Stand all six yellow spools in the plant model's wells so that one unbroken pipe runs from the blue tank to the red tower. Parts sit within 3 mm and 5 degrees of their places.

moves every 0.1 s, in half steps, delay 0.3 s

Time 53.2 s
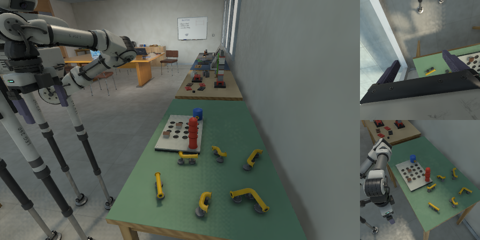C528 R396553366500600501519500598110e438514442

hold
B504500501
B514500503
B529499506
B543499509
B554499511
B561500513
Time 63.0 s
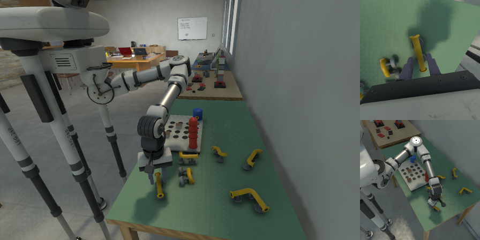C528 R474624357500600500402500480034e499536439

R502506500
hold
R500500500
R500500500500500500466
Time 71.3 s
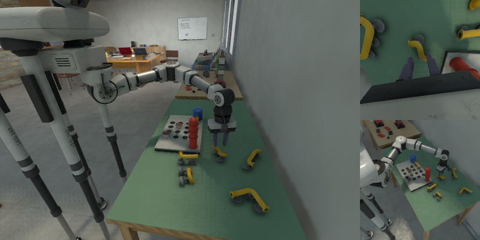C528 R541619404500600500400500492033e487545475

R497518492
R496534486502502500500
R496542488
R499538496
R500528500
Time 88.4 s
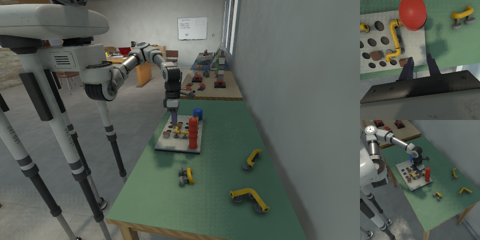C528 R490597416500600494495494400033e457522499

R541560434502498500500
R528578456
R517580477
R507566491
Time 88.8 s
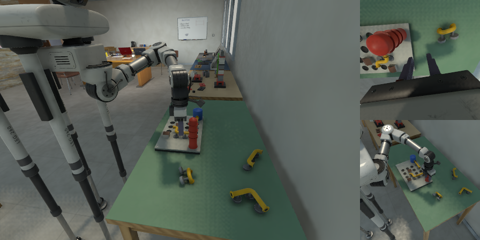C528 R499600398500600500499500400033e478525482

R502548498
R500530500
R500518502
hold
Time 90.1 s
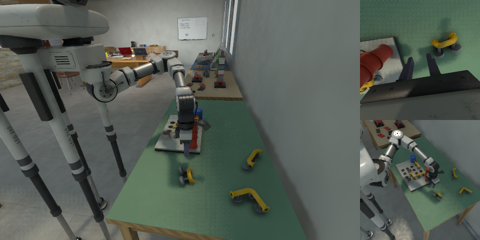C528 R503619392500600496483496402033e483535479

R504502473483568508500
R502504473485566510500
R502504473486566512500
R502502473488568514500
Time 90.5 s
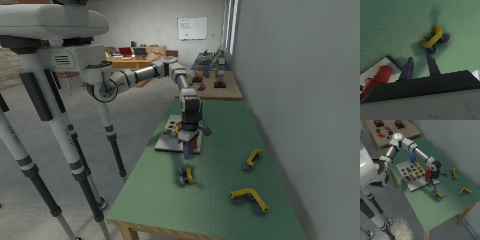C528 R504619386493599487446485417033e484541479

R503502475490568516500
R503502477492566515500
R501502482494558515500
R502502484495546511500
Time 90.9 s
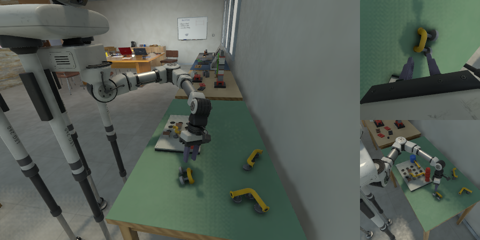C528 R504620381477596484416472453033e488549475

R505502479499528506500
R509504475
R507504479
R505502489
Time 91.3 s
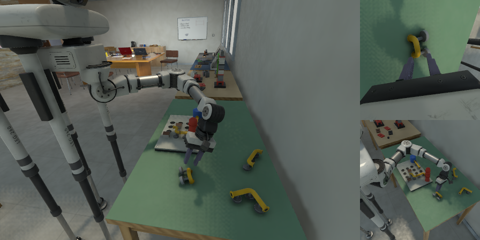C528 R505620377462592492408461491033e494553465

hold
hold
hold
R499508496506500499500
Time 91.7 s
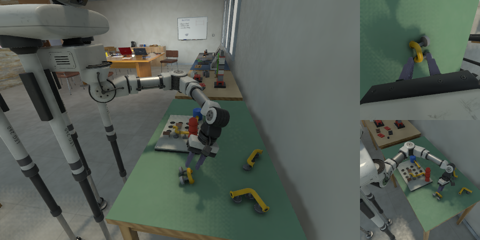C528 R506621373461592494408460496033e496554459

R495518493510502499500
R491528493508502499500
R488534498
R486534500
R486532500
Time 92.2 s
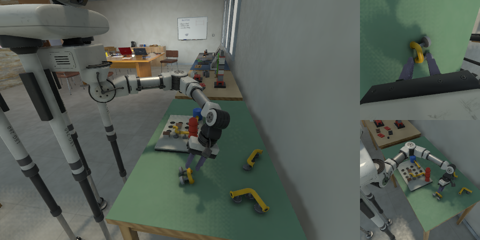C528 R506622372461592497408461495033e497554457

R492522499
R496512501
R498504500
hold
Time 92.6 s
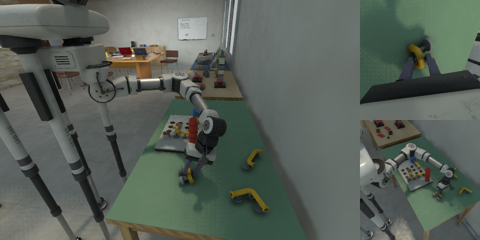C528 R503629372461592499408461495033e497557456

hold
R500500500500500500466
hold
hold
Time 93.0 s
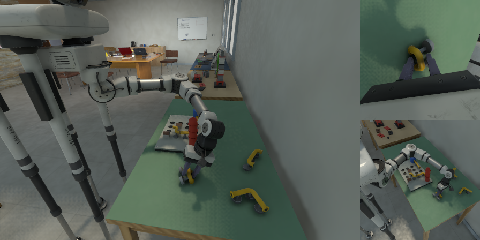C528 R503631372461592499408461495033e497558456

hold
hold
hold
hold
hold
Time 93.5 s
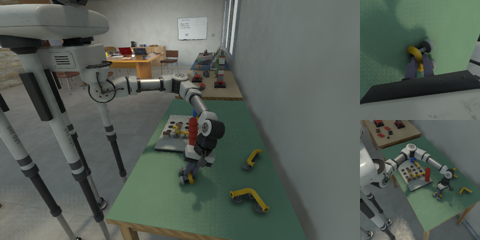C528 R503631372461592499408461495015e497558456

R502478500501500496500
R502460498502500488500
R506458487503500463500e501452504
R510472474502500441500
R513486464504500429500
R510496460504500427500
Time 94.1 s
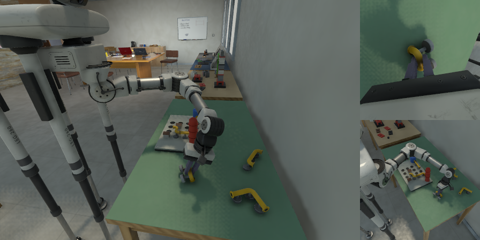C528 R503626372467595500406467494015e497552457

R512500458503500425500
R512500458503500425500e514466415
R510500458504500427500e514486397
R510500460502500429500
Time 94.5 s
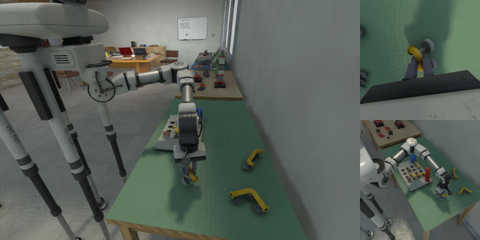C528 R506623364517599502402517494015e499539448

R508502469501500439500
R505506479502500455500
R503514490503500475500
R502520498
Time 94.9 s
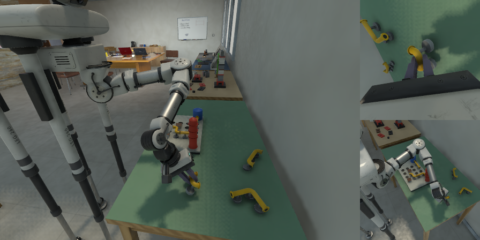C528 R508623356563578504422563495015e501538427

R502518502500500498500
R500510500500500500519
R500506500
hold
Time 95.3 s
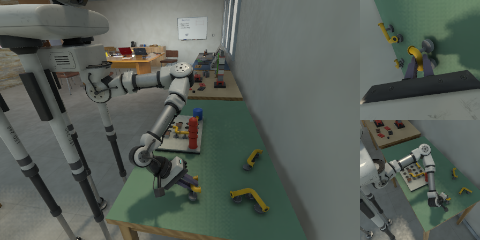C528 R508626354574567504433574496015e501540421

hold
R496496501
R482482501
R464462499
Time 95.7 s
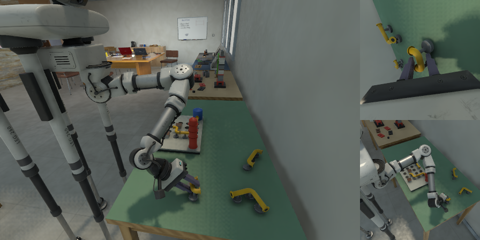C528 R509627354574567504433574497034e501541420

R451438497
R449420497
R461416497
R476424499
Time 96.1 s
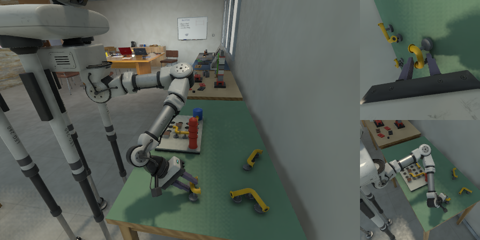C528 R505624354574567504433574496034e501539420

R488454500
R496484501
hold
hold
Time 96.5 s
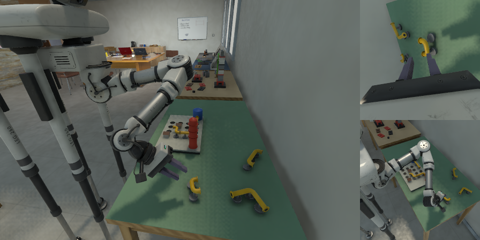C528 R497607353574567504433574496034e499531420

hold
R506508499498500516500
R512518500497498535500
R519528503498498555500
R521532503495498565500
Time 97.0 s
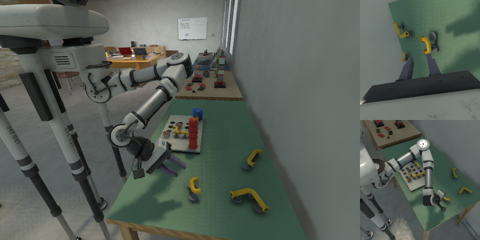C528 R496605353574567504433574496034e499530422

R521532503494498572500
R518530501494498570500
R516524500493498562500
R514520500493498551500
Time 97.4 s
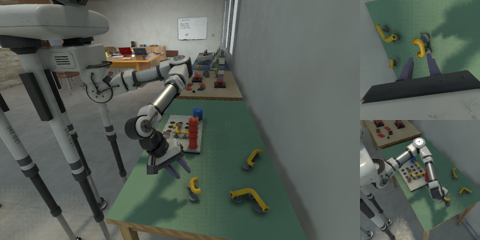C528 R499610354547588504412548494034e500535434

R519518503496500531500
R523518503
R518512501
R510506501
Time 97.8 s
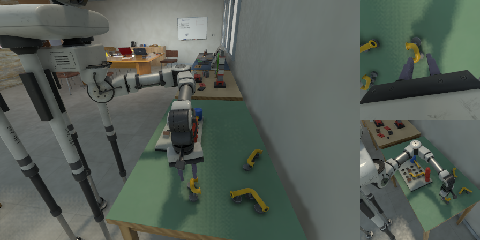C528 R503616354502600500400502491034e500547444

R504502501
hold
hold
hold
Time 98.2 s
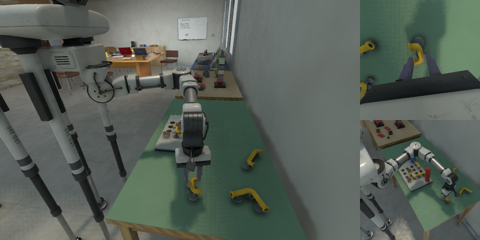C528 R506618354500600500400500491034e500548444

R500518500
R498534498
R498544498502502500500
R498540498
R500530500500500500500
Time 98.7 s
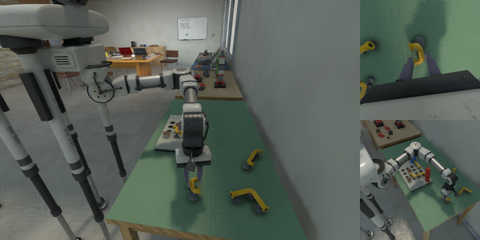C528 R506619355500600500400500491034e500549444

R500516500
hold
R500502500
R500500500500500500466
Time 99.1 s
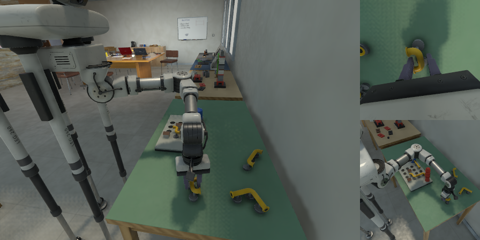C528 R506628354500600500400500492034e500553443

hold
hold
hold
hold
hold
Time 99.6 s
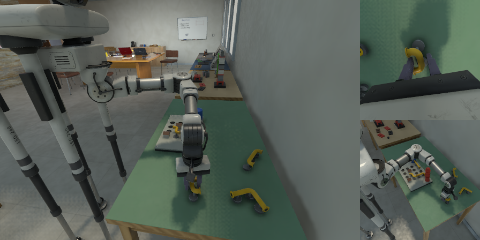C528 R506628354500600500400500492034e500553443

hold
hold
R498476502500498500500
R493452511500494500500
R478446546500484500500
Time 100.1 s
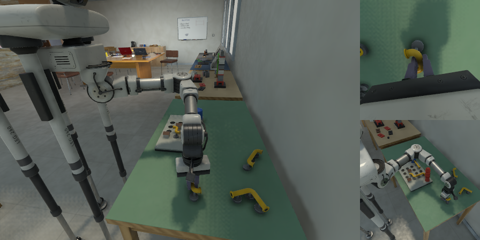C528 R506628354500600500400500492015e500553443

R463458578500472500500e479482580
R452472600500466500500e468488602
R448480604500464502500e460484601
R448488606502464502500e452484604
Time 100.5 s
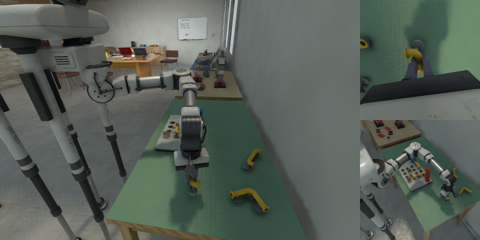C528 R504621358500600500401500487015e500549447

R448488604502464502500
R448490606500466502500
R450490606500466502500
R459488609500464500500
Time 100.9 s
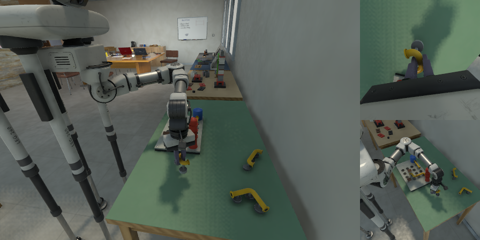C528 R493616381500600500408500460015e489545473

R467488612502464500500
R482488616502464502500
R500488615500464502500
R526488609500464500500
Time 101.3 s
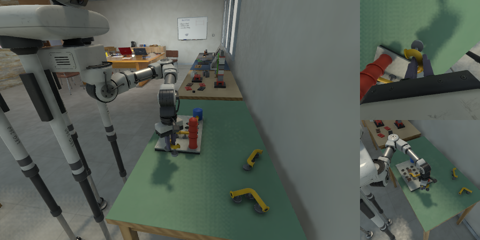C528 R483613403501600499421500438015e470542495

R547488602502466500500e411498545
R566490592502466500500
R580492582500466500500
R588496576500464500500
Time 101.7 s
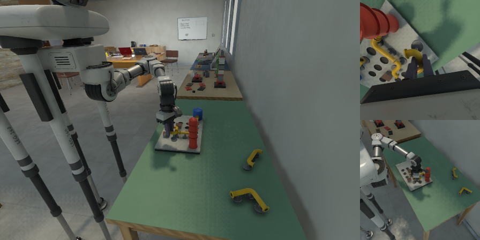C528 R484611423500600499437500422015e451540507

R587504572500466500500
R571520559502470498500
R552532541502476498500
R529534520502486498500
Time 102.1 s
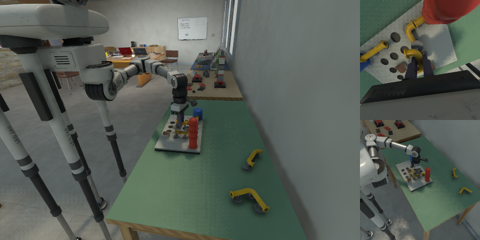C528 R501609443499600500461499408015e443541511

R511530507
R502520500
R500510498
R500504500
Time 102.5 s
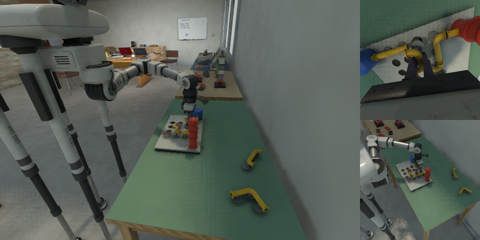C528 R510616450500600500475500403015e444544510

hold
hold
hold
R500504498
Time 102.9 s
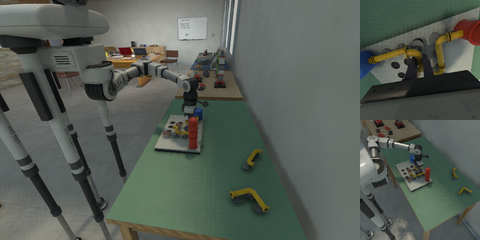C528 R510618450500600500474500403015e445545510

R498512498
R498522500
R498528500
R500528500500498500500
R502522500
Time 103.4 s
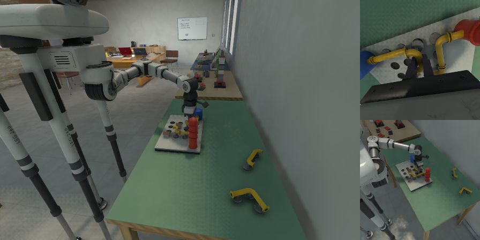C528 R510619450500600500474500403015e445546510

R500514500
R500508500
hold
hold
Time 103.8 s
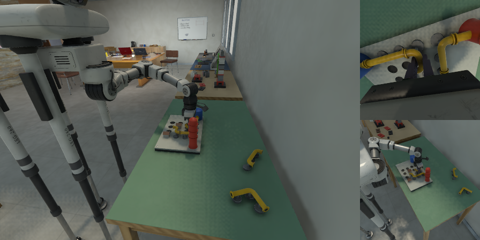C528 R510625450500600500475500403015e445548510

R500504500500500500512
hold
hold
hold
hold
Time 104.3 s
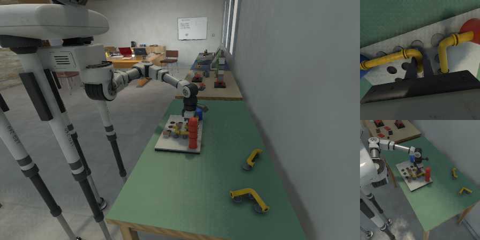C528 R510625450500600500475500403016e445548510

hold
R500484500
R500460500
R519446491500498500500
R551448473498494500500
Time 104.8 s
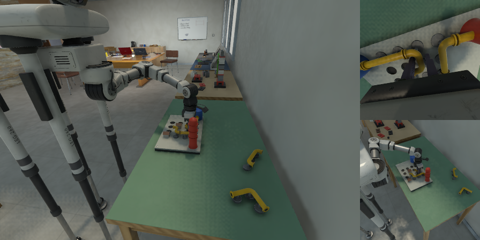C528 R510625450500600500475500403027e445548510

R581462456498490500507e576492463
R596478450500486500500e590502451
R595488444500486500500
R589492433500488500500
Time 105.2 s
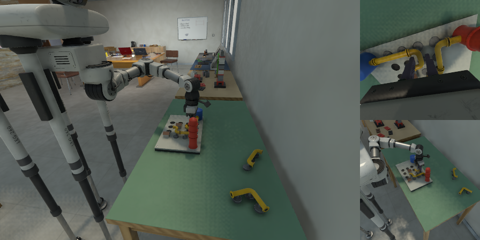C528 R517615447500600500478500402027e453544506

R580494420500488500500
R568496410500488498500
R553494402500486498500
R537494394500486498500
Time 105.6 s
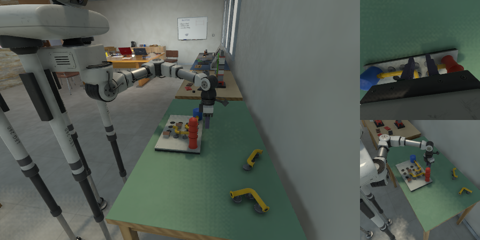C528 R536613435499600500487500401034e472544493

R525494389500488498500
R516496389500488500500
R512494387500488500500
R508494386500488500500
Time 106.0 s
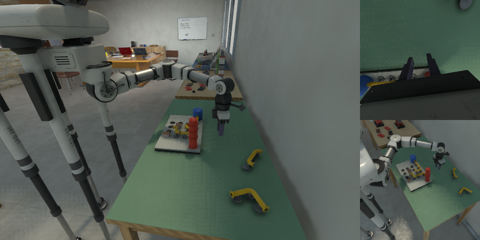C528 R546612414500600500497500400034e486544478

R508494386498488498500
R506496388498486498500e534508414
R506496388500486498500e531510407
R506496386500488500500
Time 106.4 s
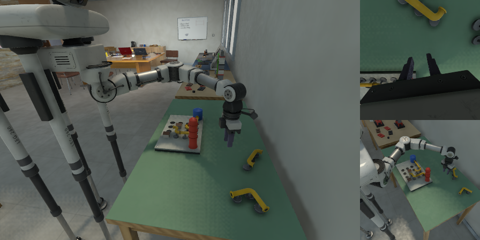C528 R548611391499600501505501400034e495544460

R506500386500488500500
R506504388498488500500
R506514400500488498500
R505526421500490498500
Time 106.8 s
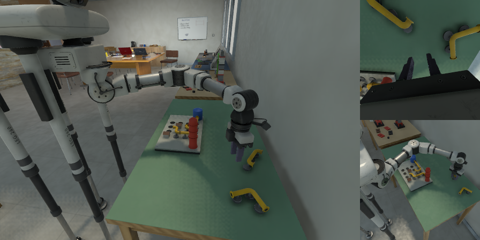C528 R550610368500600500515501401034e501546440

R503534449500494498500
R503534477
R501526496
R500518500498500500500
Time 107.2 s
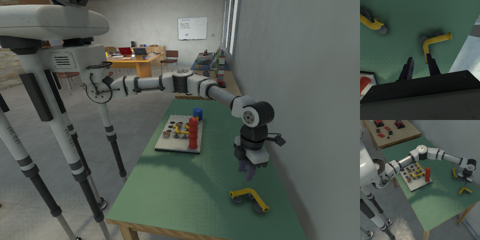C528 R551613350500600501522501402034e502547425

hold
hold
R500500500
hold
